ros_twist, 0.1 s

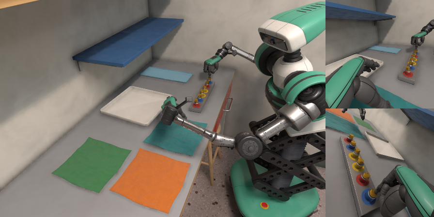R 382 -412 71, 16 20 -97, 87 44 23, 0, tips 21 44 80, 18 46 124, 6 44 74, -10 40 66, -22 39 59. L 581 34 115, -40 -54 -74, -45 82 -35, 96, tips 15 12 123, 21 -106 124, 4 -106 125, -12 -107 122, -28 -104 102. Base. Camera 582 979 760, 7 -82 -56, -100 -5 -5

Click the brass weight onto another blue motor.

right_twist: {linear: {x: -0.007, y: -0.001, z: 0.022}, angular: {x: 0.00, y: 0.00, z: 0.00}}
right_gripper: {position: 0.000}
right_thumb: {thumb_x: 0.000, thumb_y: 0.000, thumb_z: 0.000}
right_index: {index_x: 0.000, index_y: 0.000, index_z: 0.000}
right_middle: {middle_x: 0.000, middle_y: 0.000, middle_z: 0.000}
right_ring: {ring_x: 0.000, ring_y: 0.000, ring_z: 0.000}
right_little: {little_x: 0.000, little_y: 0.000, little_z: 0.000}
left_twist: {linear: {x: 0.000, y: 0.000, z: 0.000}, angular: {x: 0.00, y: 0.00, z: 0.00}}
left_gripper: {position: 0.096}
left_thumb: {thumb_x: 0.000, thumb_y: 0.000, thumb_z: 0.000}
left_index: {index_x: 0.000, index_y: 0.000, index_z: 0.000}
left_middle: {middle_x: 0.000, middle_y: 0.000, middle_z: 0.000}
left_ring: {ring_x: 0.000, ring_y: 0.000, ring_z: 0.000}
left_little: {little_x: 0.000, little_y: 0.000, little_z: 0.000}
cmd_vel: {linear: {x: 0.000, y: 0.000}, angular: {z: 0.00}}
